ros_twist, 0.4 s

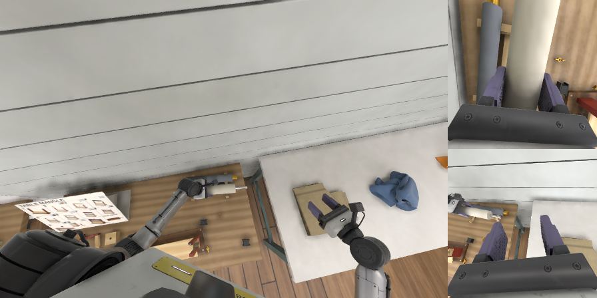R 357 -294 491, 60 60 -53, 71 -71 0, 54. L 283 138 188, 18 -41 -89, -91 -41 0, 50. Base. Camera 212 19 1101, 34 13 -93, 35 -94 0

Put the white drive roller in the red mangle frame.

right_twist: {linear: {x: 0.000, y: 0.000, z: 0.000}, angular: {x: 0.00, y: 0.00, z: 0.00}}
right_gripper: {position: 0.054}
left_twist: {linear: {x: 0.000, y: 0.000, z: 0.000}, angular: {x: 0.00, y: 0.00, z: 0.00}}
left_gripper: {position: 0.040}
cmd_vel: {linear: {x: -0.008, y: 0.012}, angular: {z: 0.038}}
